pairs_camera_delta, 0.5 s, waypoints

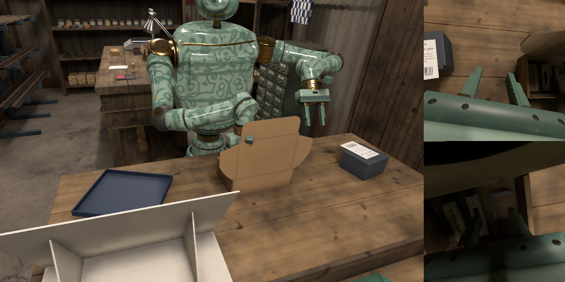R 107 87 905, 3 93 36, -95 14 -29, 50. L 372 -65 955, 6 99 -11, -99 5 -13, 44. Base. Camera 583, 2 -88 -48

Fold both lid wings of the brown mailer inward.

R: position x=-83 y=-76 z=-21 rotation rx=+16.7 ry=+22.3 rz=-5.2 | L: position x=-15 y=-3 z=-23 rotation rx=-0.3 ry=+19.1 rz=+10.3 | base forward=+0 left=+0 turn_left=+0.0
